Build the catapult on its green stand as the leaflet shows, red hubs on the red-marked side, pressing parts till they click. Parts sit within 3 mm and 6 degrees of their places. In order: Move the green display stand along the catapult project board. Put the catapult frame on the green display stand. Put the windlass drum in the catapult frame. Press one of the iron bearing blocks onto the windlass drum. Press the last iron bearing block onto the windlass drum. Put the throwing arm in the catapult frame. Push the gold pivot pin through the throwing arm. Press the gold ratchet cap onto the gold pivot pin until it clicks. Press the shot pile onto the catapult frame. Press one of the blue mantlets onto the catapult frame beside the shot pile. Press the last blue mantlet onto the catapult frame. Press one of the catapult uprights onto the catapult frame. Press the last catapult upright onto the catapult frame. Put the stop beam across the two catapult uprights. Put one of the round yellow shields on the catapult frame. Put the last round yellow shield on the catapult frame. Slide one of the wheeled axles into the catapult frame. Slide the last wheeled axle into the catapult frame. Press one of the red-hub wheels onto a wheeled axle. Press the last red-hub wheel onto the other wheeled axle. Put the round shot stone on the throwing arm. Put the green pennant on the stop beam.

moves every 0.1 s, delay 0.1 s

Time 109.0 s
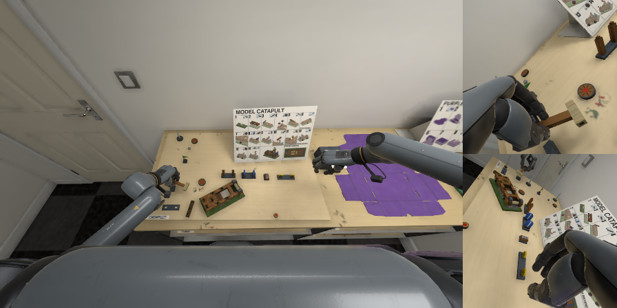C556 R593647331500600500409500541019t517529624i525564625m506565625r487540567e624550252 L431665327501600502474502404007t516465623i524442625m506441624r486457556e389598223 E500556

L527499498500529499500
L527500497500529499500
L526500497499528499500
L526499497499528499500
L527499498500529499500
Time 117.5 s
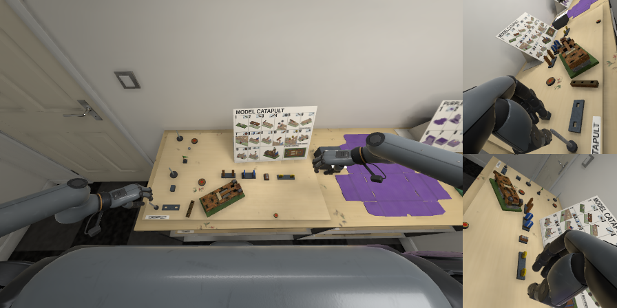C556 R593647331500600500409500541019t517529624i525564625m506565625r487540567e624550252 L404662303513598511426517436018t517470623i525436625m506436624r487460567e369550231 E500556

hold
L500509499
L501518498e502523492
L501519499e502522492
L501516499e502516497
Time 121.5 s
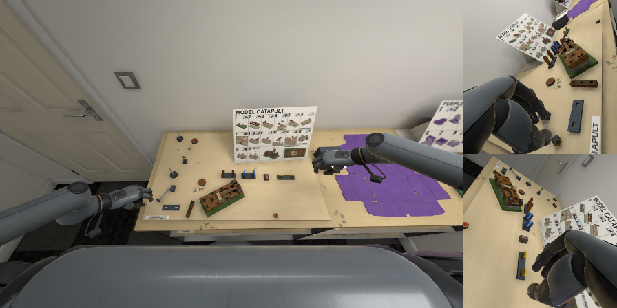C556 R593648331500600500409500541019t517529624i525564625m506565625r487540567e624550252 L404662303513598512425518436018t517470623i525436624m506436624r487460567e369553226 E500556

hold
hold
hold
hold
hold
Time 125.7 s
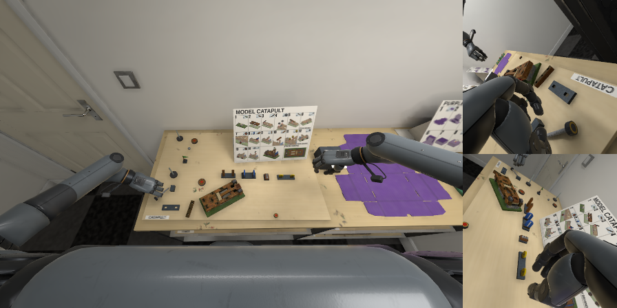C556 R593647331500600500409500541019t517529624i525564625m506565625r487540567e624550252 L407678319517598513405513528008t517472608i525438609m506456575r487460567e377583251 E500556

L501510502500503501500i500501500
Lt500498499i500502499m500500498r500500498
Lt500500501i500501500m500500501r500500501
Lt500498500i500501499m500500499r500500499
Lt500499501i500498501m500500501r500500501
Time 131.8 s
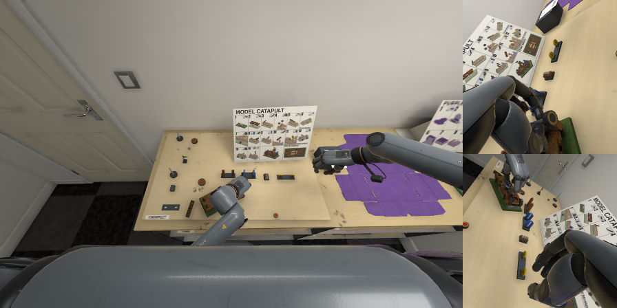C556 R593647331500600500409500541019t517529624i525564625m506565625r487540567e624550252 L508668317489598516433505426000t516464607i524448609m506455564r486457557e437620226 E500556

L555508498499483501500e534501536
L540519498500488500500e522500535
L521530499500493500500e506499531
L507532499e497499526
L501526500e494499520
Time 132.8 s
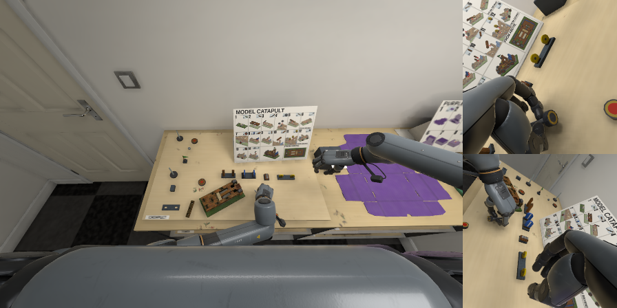C556 R593647331500600500409500541019t517529624i525564625m506565625r487540567e624550252 L532687316483598512455503411000t517464607i524447609m506455564r486457557e450620251 E500556

Lm500501503
Lr500500502
L500503500502499498500
L500507500503498497500
L499508500502498498500
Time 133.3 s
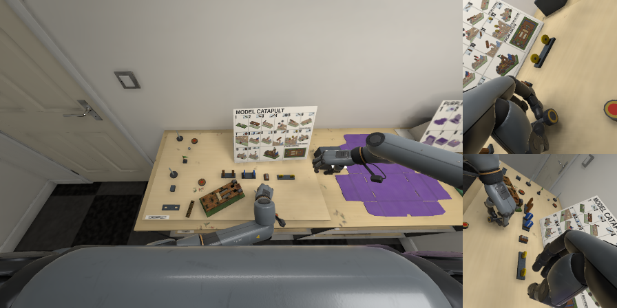C556 R593647331500600500409500541019t517529624i525564625m506565625r487540567e624550252 L532687316484598513456505410000t517465607i524447609m506456567r487458559e449620251 E500556

L500505500t501498499i500503499m500500501
L500503500t500499500i500501500
Lt500501500i500499500m500500499
Lt500501500m500500499
Lt500502500i500498500
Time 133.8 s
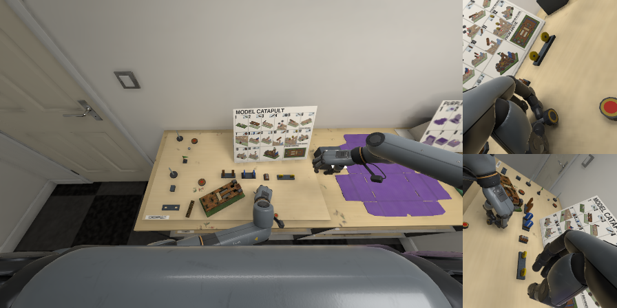C556 R593647331500600500409500541019t517529624i525564625m506565625r487540567e624550252 L532690316486598514457507410000t517465607i525446610m506456567r487458560e450620251 E500556

Lt500502500i500498500
Lt500505500i500495500m500500501
Li501493500m500500504r500501503
Lt501501500m500500506r500501505
Lm500500506r500501505
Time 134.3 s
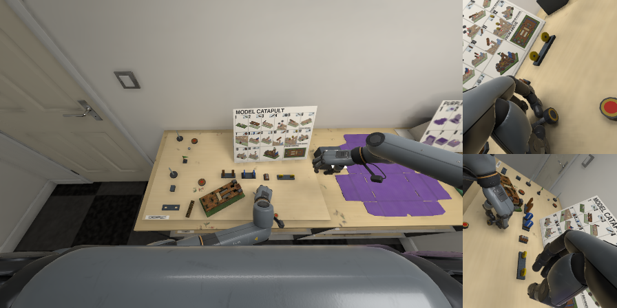C556 R593647331500600500409500541019t517529624i525564625m506565625r487540567e624550252 L532690316486598514457507410005t517470607i525441609m506456568r487458560e450620251 E500556

Lm500500504r500501504
hold
Lm500500501
Lm500500501
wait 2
Rt500497501i501504501m500498499
Rt500486502i502516503m500487489
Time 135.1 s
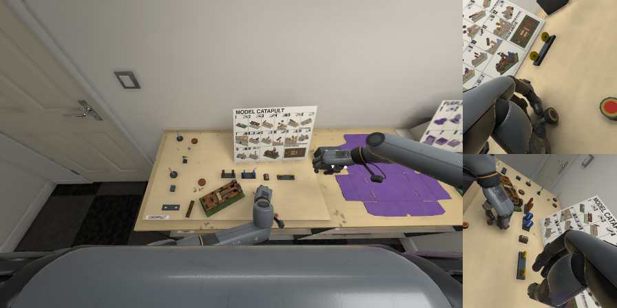C556 R593647331500600500409500541019t517529624i525564625m506565625r487540567e624550252 L532690316486598514457507410006t518469607i525438609m506456575r487460566e450620251 E500556

Rt500471501i503530501m500479472
Rt500465498i503534498m500484463
Rt500471496i502524496m500493465
Ri501512497m500499479
Rm500499490
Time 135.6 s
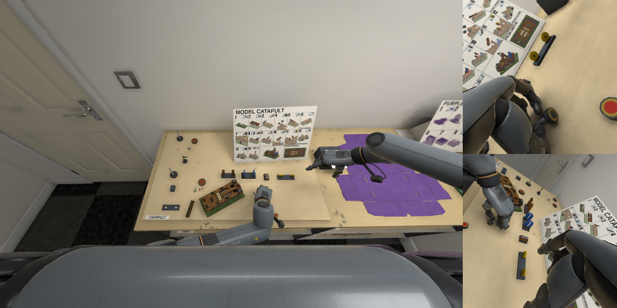C556 R593647331500600500409500541066t517491623i529603625m506544581r487540567e624550252 L532690316486598514457507410006t518469607i525438609m506456575r487460566e450620251 E500556

Rm500500496
hold
hold
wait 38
R494502500500505500500t500512502i499495501 L500489500
R488505499499511501500t500518502i499489501 L500476500
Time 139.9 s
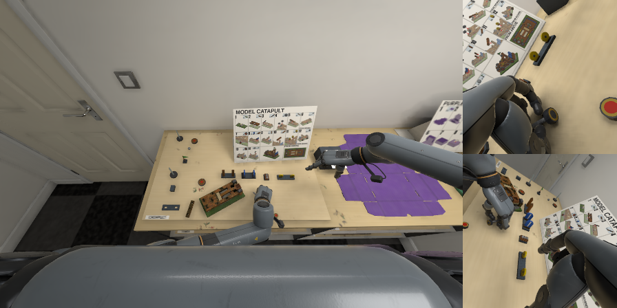C556 R593647331500600500409500542070t517487622i529603624m506544575r487540567e624550252 L532690316486598514457507410006t518469607i525438609m506456575r487460566e450620251 E500556

R482508497499518501500t500517501i499490500 L499464499
R479509498499522500500t500512500i499493499 L498456499500499500500
R479508498499520501500t500512500i499493499 L499459500
R482506499500517501500t500514500i499489500 L500467500e499500501
R485506499500516501500t500514500i499489500 L500470501500499500500
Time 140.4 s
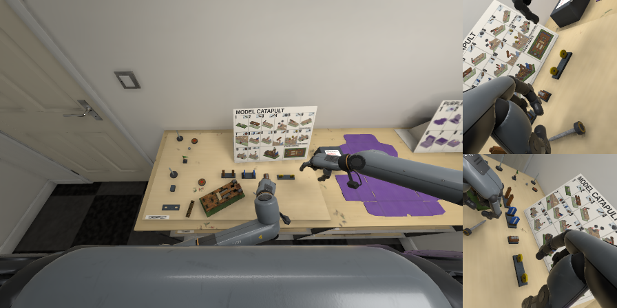C556 R583652330499600497429501570038t517511624i527588625m506544575r487540567e624547251 L532669316486598514458507410006t518469607i525438609m506456575r487460566e447621248 E500556

R482507498499515502500i499489500 L498469501
R480508497499517502500t500505500i499488500e500534479 L495466500500498500500
R480508497500519501500t500498500i500497500 L491464500
R480509496500522501500i500498500 L480468500499497500500
R478511495500526502500t500499500i500497500 L462477501498494499500
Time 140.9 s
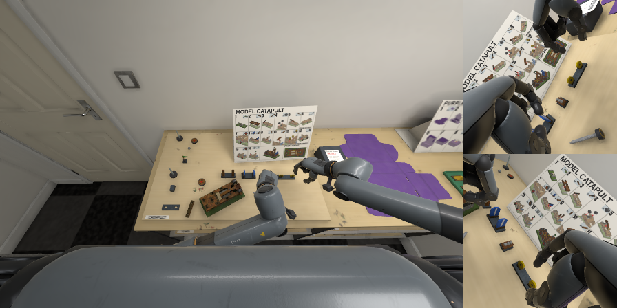C556 R573656329495600496455501589021t517521624i526573625m506544575r487540567e624560244 L529651316487598514460508408006t518469607i525438609m506456575r487460566e447621248 E500556

R477513492500528502500t501508499i499489498m500500499r500500499 L449487503498492499500e465500494
R476513489500528501500t500502500i500497500m500499500r500500501 L445495503499492499500e457498496
R476513486500528501500t500504499i500496499r500499500 L444499504499492499500e462497485
R477513485500528502500t499499501i500503501m500500501r500500501 L444501504498492499500
R478513483500528502500t500499500e452539474 L445501506499492499500
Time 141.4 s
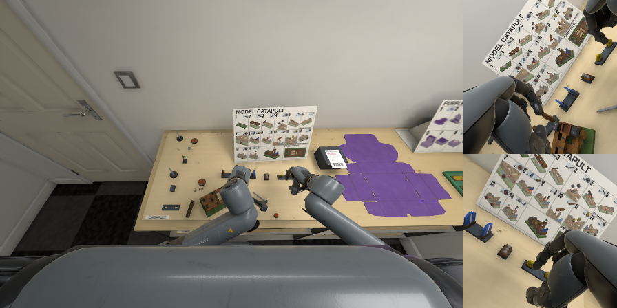C556 R561662323490600500506501600014t517525623i525567624m506543575r487540567e609592223 L501646317488599509474506404006t518469607i525438609m506456575r487460566e430621241 E500556

R477514483500528502500e450533478 L446501509499492499500
R476515484500528502500e448528481 L446501512499493499500
R475515485500528502500e448522484 L447501516499493498500
R476514484500527502500e450517487 L447500518499492498500
R477513484501526502500e453513490 L448500517499492499500
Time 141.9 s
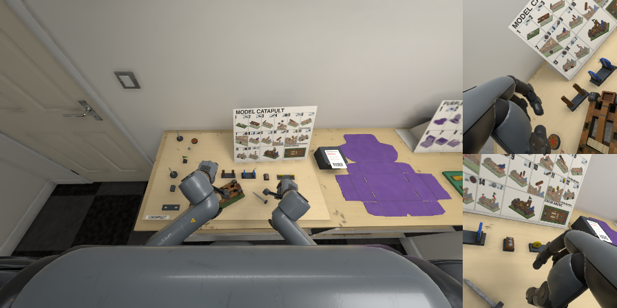C556 R548670315487599506556502583017t517523623i526569625m506544575r487540567e581609211 L471646323491599505488504401006t518469607i525438609m506456575r487460566e413616232 E500556

R479513486501524502500 L448500515499493499500
R483512489501520501500e471506499 L447500511499493499500
R488512492501514501500e485504503 L446500507500492499500
R493514495500508500500e493503504 L445500503500492498500
R497512498500503500500 L445500498499492498500
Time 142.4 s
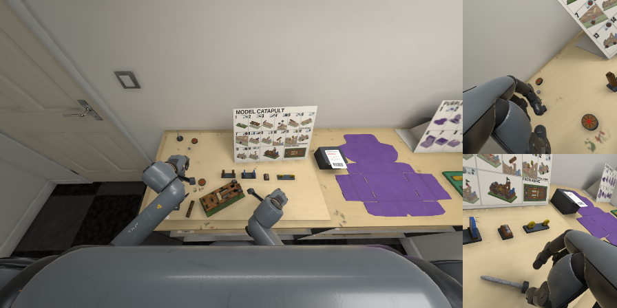C556 R539676309489599513582502557017t517523623i526569625m506544575r487540567e563613208 L442646329494600503502503400006t518469607i525438609m506456575r487460566e403609226 E500556

R499506500500501500500 L446500493499492499500
L446500489500493499500
L446500486500493499500
L447500486500492498500
L447501489499492498500
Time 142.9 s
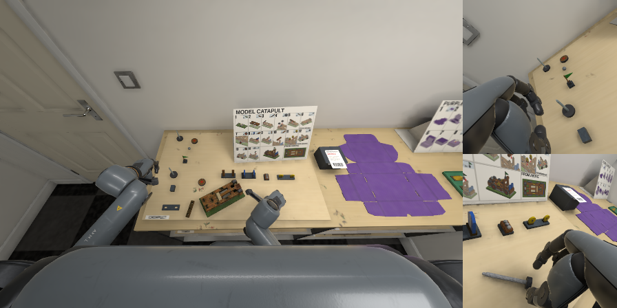C556 R539679308489599513583502555017t517523623i526569625m506544575r487540567e562614209 L412646324498600501517501401006t518469607i525438609m506456575r487460566e395599213 E500556

L450501493499493499500
L457500496500494499500
L471500498500496500500
L487500499500498500500
hold
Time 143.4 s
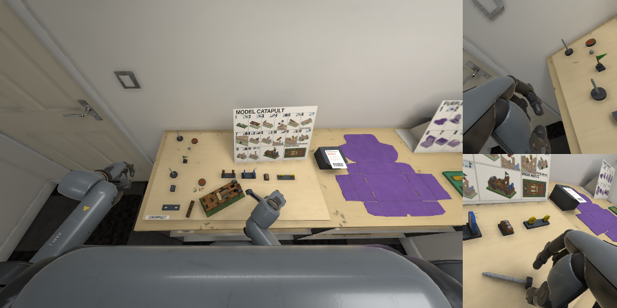C556 R539679308489599513583502555017t517523623i526569625m506544575r487540567e562614209 L391646321500600500527500404006t518469607i525438609m506456575r487460566e392592207 E500556

hold
hold
hold
R501507501499501501500
R501513501499502501500
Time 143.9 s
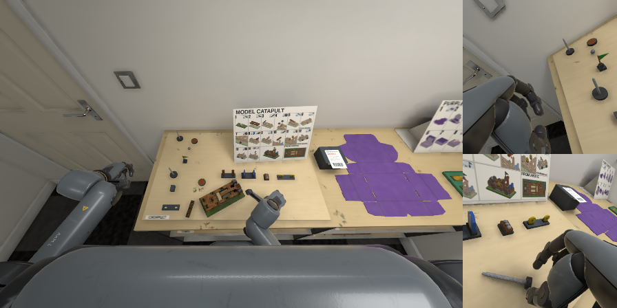C556 R539679308489599513583502555017t517523623i526569625m506544575r487540567e562614209 L390646321500600500527500404006t518469607i525438609m506456575r487460566e392592207 E500556

R501513501
R501511501500501500500
R500509500e503502505
R500507500e507502505
Re506501504 Le497497500
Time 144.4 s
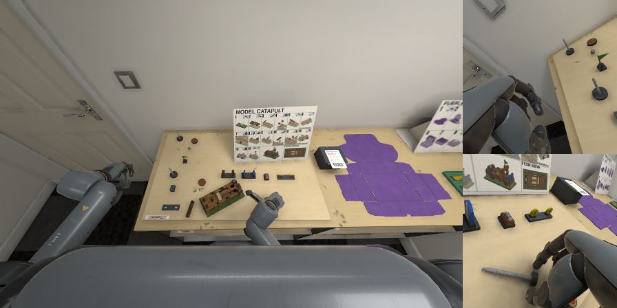C556 R539686309489599512585503553017t517523623i526569625m506544575r487540567e561615212 L390646321500600500527500404006t518469607i525438609m506456575r487460566e392592207 E500556

R500501500
hold
Rt500502501i500496500
Rt500504501i500494500
Rt500505500i500494500
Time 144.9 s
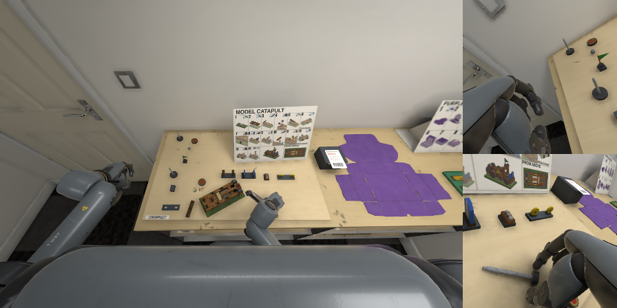C556 R539686309489599512585503553015t517524624i525567625m506544575r487540567e563615213 L390646321500600500527500404006t518469607i525438609m506456575r487460566e391592207 E500556

Rt500506500i500493500
Rt500506500i500494500
Rt500505500
Rt500505498i499493497m500500499r500500499
Rt501511496i499488495m500500497r500500497
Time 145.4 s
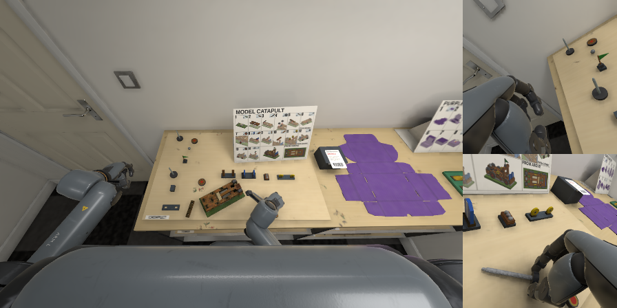C556 R539686309488599512585503553007t516529624i525561626m506544575r487540567e563615213 L390646321500600500527500404006t518469607i525438609m506456575r487460566e391592207 E500556

R500500500t502516495i498483493
R500497500t503516495i499485494m500500497r500500497
R500494500t504516495i499485494m500500497r500500497
R500491500m500500497r500500497
R500490500m500500497r500500497
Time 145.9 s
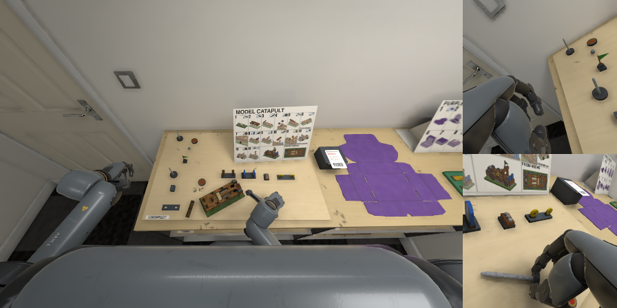C556 R539684309488599512585503553005t515530623i525560625m506544571r487540563e563615212 L390646321500600500527500404006t518469607i525438609m506456575r487460566e391592207 E500556

R500494500
R500498500i499484494m500500497r500500497
hold
Rm500500497r500501498
R500498500
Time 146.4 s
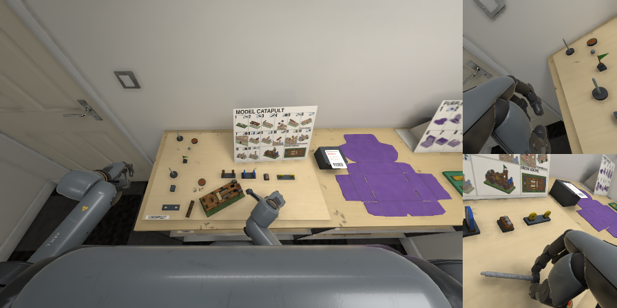C556 R539682309488599512585503553005t515530623i525560625m506544566r487540559e563615211 L390646321500600500527500404006t518469607i525438609m506456575r487460566e391592207 E500556

R500490500t505515496m500501497r500501499
R499481499499501501500
R490476493496504504500r500501499e495499497
R479476487493507507500e497501502
R468485480492510510500e500503507
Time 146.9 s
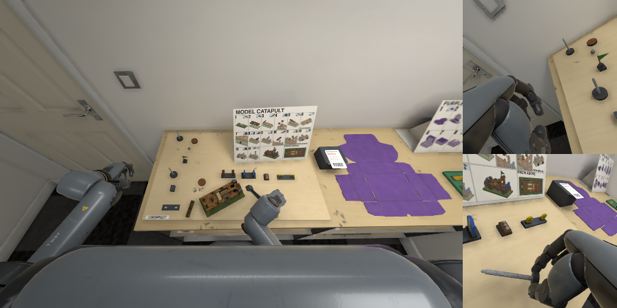C556 R536674307485598509586509549006t516530623i525560625m506545563r487542557e561615210 L390646321500600500527500404006t518469607i525438609m506456575r487460566e391592207 E500556

R460495476491512512500e499504508
R458499474490512513500e496503506
R458500474491512514500e498502506
R458501473492512515500e497502502
R460503473493512515500e498501500
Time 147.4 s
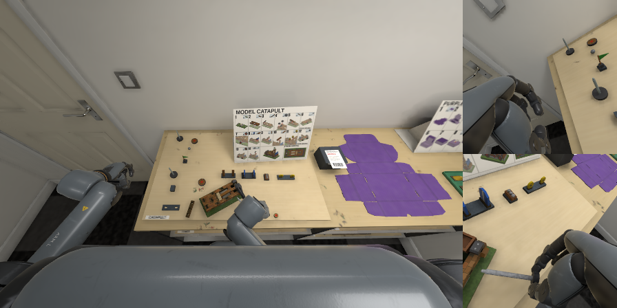C556 R514671293463593500590536526006t516530623i525560625m506545563r487542557e561616213 L390646321500600500527500404006t518469607i525438609m506456575r487460566e391592207 E500556

R465506477494510513500e499500499
R473510483495507510500e503500503
R484515491497504506500e504501505
R494518499
R497515504
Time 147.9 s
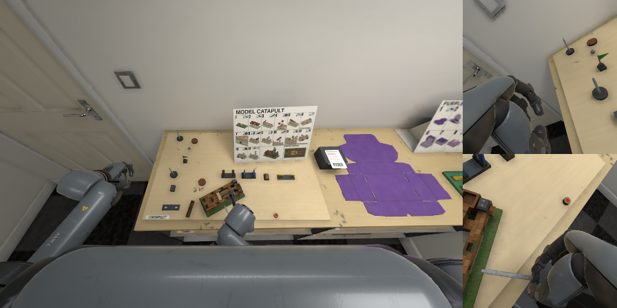C556 R499676283447585498584553510006t516530623i525560625m506545563r487542557e561616214 L390646321500600500527500404006t518469607i525438609m506456575r487460566e391592207 E500556

R497510506
R498505504
hold
hold
R499499503501500500500e503502505
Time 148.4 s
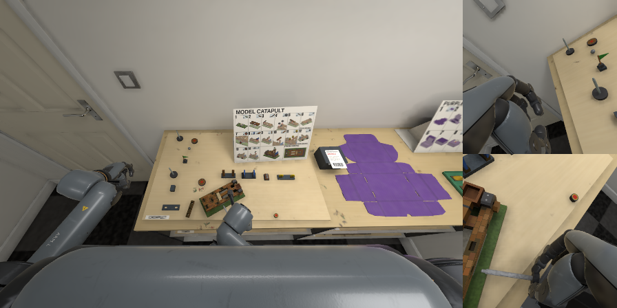C556 R498680285447585498584553510006t516530623i525560625m506545563r487542557e560617216 L390646321500600500527500404006t518469607i525438609m506456575r487460566e391592207 E500556

R497499506e504503510
R498499505501500500500e503502507
L500500500
hold
hold
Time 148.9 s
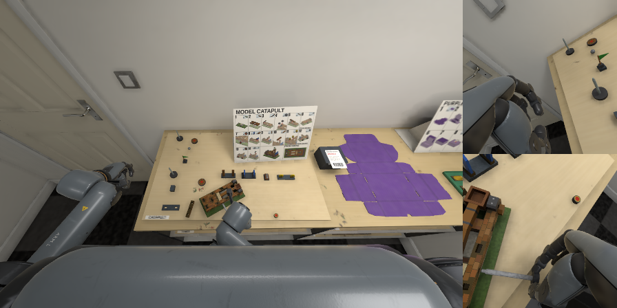C556 R497679287447585500584553511006t516530623i525560625m506545563r487542557e561618218 L390646320500600500527500404006t518469607i525438609m506456575r487460566e391592206 E500556

R498500502
R497500504
R497500504
R498499503
R499499502
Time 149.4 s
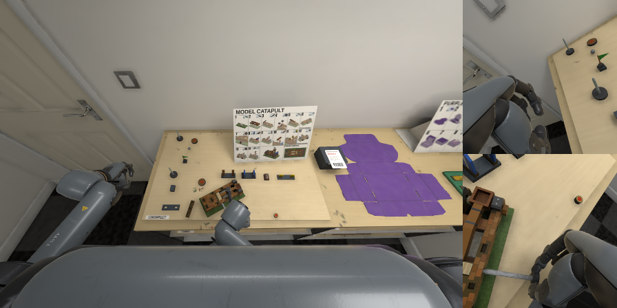C556 R496679288447585500584553511006t516530623i525560625m506545563r487542557e560618220 L390646320500600500527500404006t518469607i525438609m506456575r487460566e391591206 E500556

R501500502
R501501501
R500501501
R499501501
R498500501
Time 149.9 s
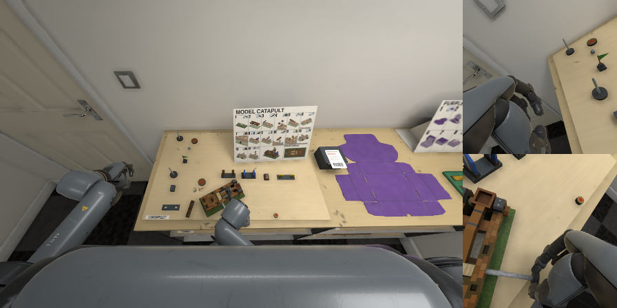C556 R496679289447585500584553511006t516530623i525560625m506545563r487542557e559619220 L390646320500600500527500404006t518469607i525438609m506456575r487460566e391592207 E500556

R498499502
R499499503
hold
hold
R500500500
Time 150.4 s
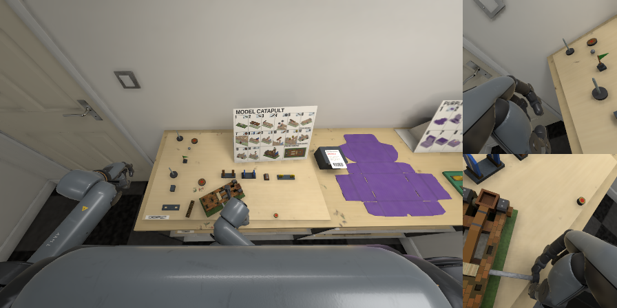C556 R495679290447585500584553511006t516530623i525560625m506545563r487542557e558619221 L390646320500600500527500404006t518469607i525438609m506456575r487460566e391592207 E500556

hold
R499500501
R497500505
R495500509
R493500512
R493500513t505516496r500501499
R493500514
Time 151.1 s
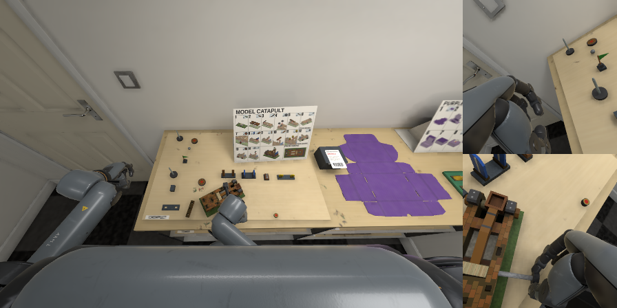C556 R493679294447585500584553511006t516530623i525560625m506545563r487542557e556620224 L390646320500600500527500404006t518469607i525438609m506456575r487460566e391592207 E500556

R493500513
R494500511
R495500510
R496500508
R498500505e500501507
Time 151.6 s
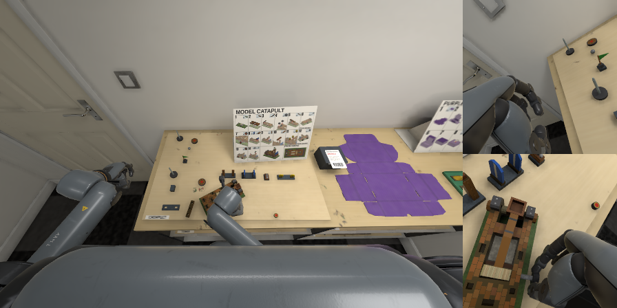C556 R489679300447585500584553511006t517530624i525560625m506545563r486543556e551621230 L390646320500600500527500404006t518469607i525438609m506456575r487460566e391592207 E500556

R499499504
R499500502
hold
hold
R501500500500499501500e505500502
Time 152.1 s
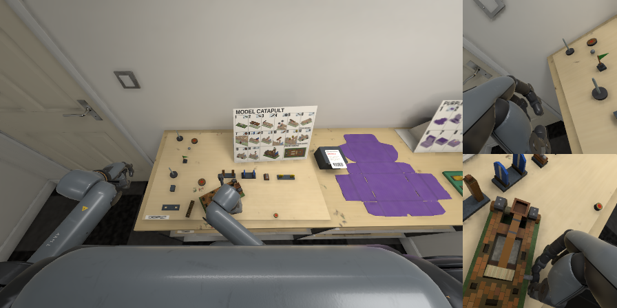C556 R488680302447585500584553511006t517530624i525560625m506545563r486543556e551621232 L390646320500600500527500404006t518469607i525438609m506456575r487460566e391591207 E500556

R501500499500498500500e508500505
R500499500e508500507
Re506501507
R500500501
R500500502
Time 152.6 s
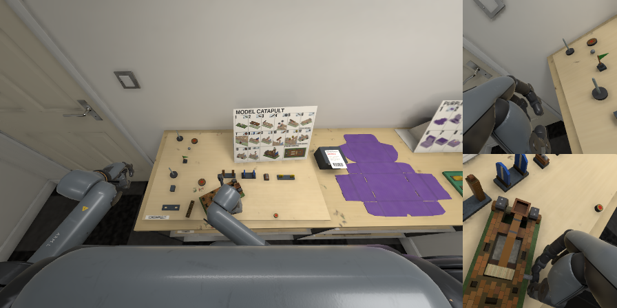C556 R489679302447585499584553512006t517530624i525560625m506545563r486543556e554621235 L390646320500600500527500404006t518469607i525438609m506456575r487460566e391592207 E500556

R500500502
R500501502
R499501501
R498500501
R498500502
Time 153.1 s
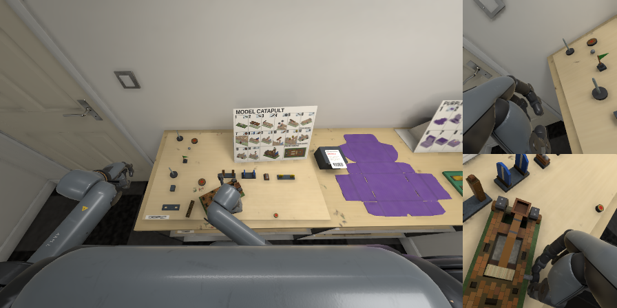C556 R488680302447585499584553512006t517530624i525560625m506545563r486543556e554621235 L390646321500600500527500404006t518469607i525438609m506456575r487460566e391592207 E500556

R499500503
hold
hold
hold
R501500500500499501500
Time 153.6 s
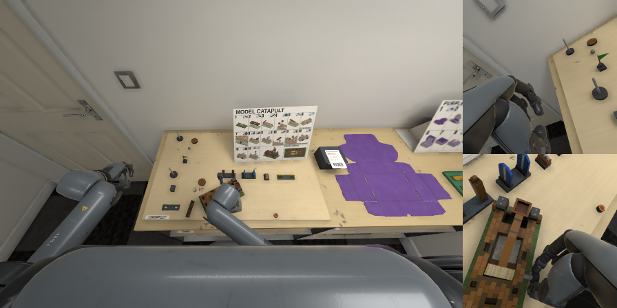C556 R488680303447585499584553512006t517530624i525560625m506545563r486543556e554622236 L390646321500600500527500404006t518469607i525438609m506456575r487460566e391591207 E500556

R501500499
R500499499500499500500
R499499500
R500499502t503517495
R501500502
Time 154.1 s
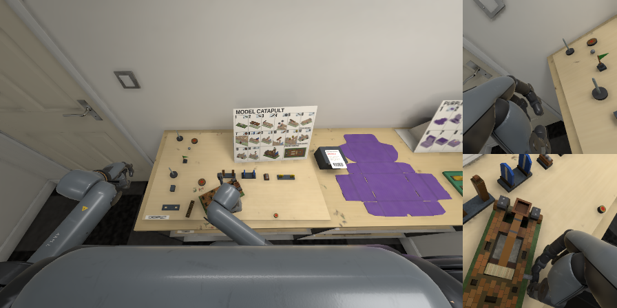C556 R488679303447585498584553514006t518530624i525560625m506545563r486543556e554621236 L390646320500600500527500404006t518469607i525438609m506456575r487460566e391591207 E500556

R500501502
hold
R499501500
R499501500
R499500501
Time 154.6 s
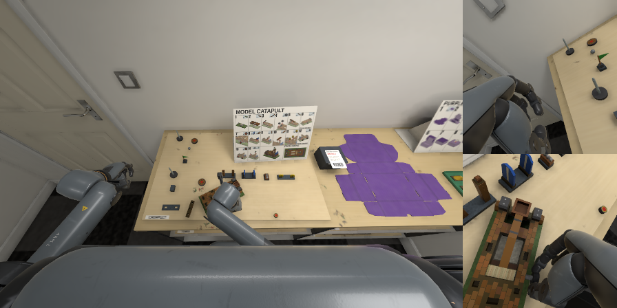C556 R488680303447585498584553514006t517530624i525560625m506545563r486543556e554622236 L390646320500600500527500404006t518469607i525438609m506456575r487460566e391591207 E500556

R499499502
hold
hold
hold
Rt501508498i499492498
Rt499500500i500499500
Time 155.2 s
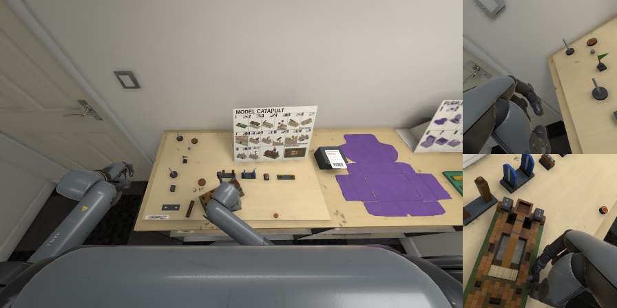C556 R487679304447585498584553514006t517530624i525560625m506545563r486543556e553622237 L390646320500600500527500404006t518469607i525438609m506456575r487460566e391591207 E500556

Rt500499500i500501500
Rt500498500i500501499
Rt501498500i500502500
Rt500498500i500502500
Rt501495500i501507500m500499504r500498504
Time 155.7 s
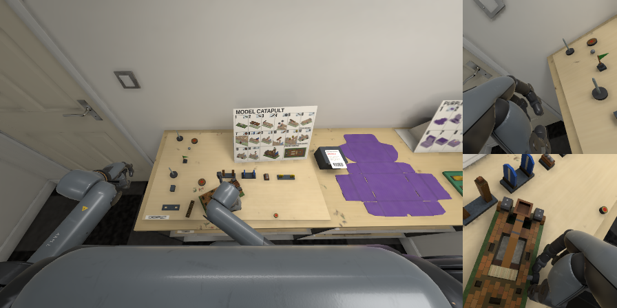C556 R487679304447585498584553514010t516527624i525562625m506545563r486543556e553622237 L390646320500600500527500404006t518469607i525438609m506456575r487460566e391591207 E500556

Rt500497500m500498507r500499505
Rm500499508r500499505
Rm500500506r500499506
R501500498m500501505
R503500495m500500503r500499504
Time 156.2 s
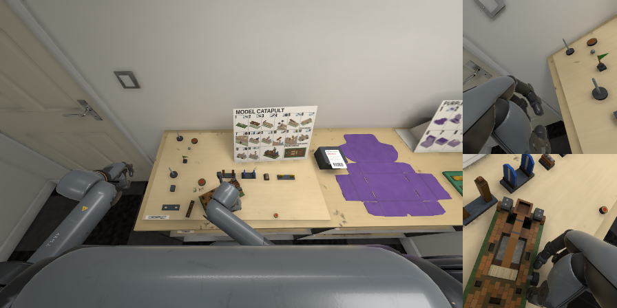C556 R487679304447585498584553514016t517524624i526569625m506543571r487541562e553622237 L390646320500600500527500404006t518469607i525438609m506456575r487460566e391591207 E500556

R504500493m500500502
R504500493
R499497493r500500501
R491492492
R487491494
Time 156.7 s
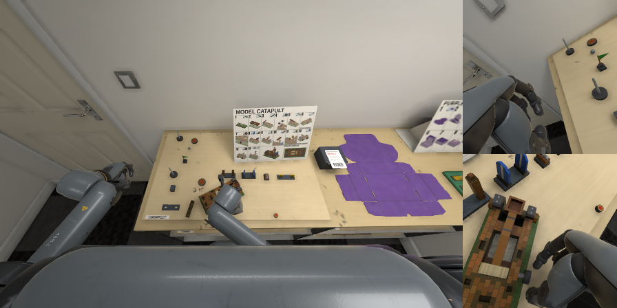C556 R488679301447585498584553514016t517523624i526569625m506544575r487540566e555621234 L390646321500600500527500404006t518469607i525438609m506456575r487460566e391591207 E500556

R489494497
R493497501
R496498504
R497499505e499500507
R498500506
